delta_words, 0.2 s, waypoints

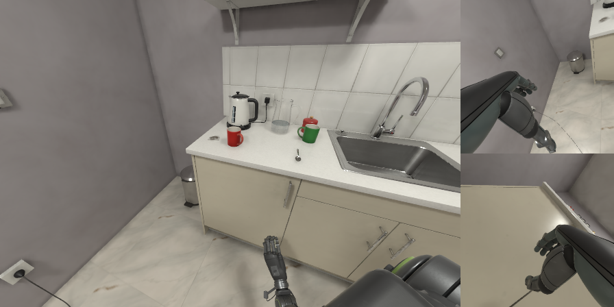R 235 890 458, 30 26 92, -51 -77 39, 60, tips 18 17 148, 25 95 149, 5 95 149, -15 95 145, -33 98 130. L -527 143 98, 0 100 0, 41 0 -91, 114, tips 18 13 147, 25 -124 148, 5 -124 149, -15 -125 145, -33 -123 122. Camera 1345, 0 53 85, 100 0 0

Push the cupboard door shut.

done
